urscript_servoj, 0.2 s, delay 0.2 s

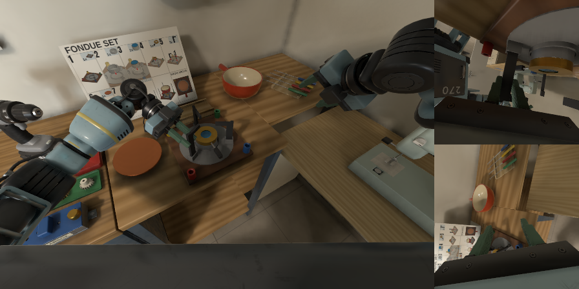R joints 103 60 -70 124 60 -79 106, 533 -253 240, 69 9 -72, -46 -71 -53, 59. L joints 75 25 -48 71 -65 95 100, 491 81 104, -46 -76 -47, 86 -51 -1, 21. Torso joints 462. Base. Camera 155 -1 494, 63 0 -77, -1 -100 0
servoj([1.8045, 1.0495, -1.2130, 2.1682, 1.0441, -1.3789, 1.8490]) # right
rq_move(117) # right
servoj([1.3113, 0.4430, -0.8432, 1.2441, -1.1339, 1.6626, 1.7435]) # left
rq_move(206) # left
set_torso([0.462])
set_base([0.000, 0.000, 0.0000])

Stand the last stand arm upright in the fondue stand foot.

servoj([1.2904, 0.4357, -0.8551, 1.2138, -1.1488, 1.6543, 1.6981]) # left
rq_move(226) # left
set_base([0.000, 0.000, 0.0001])
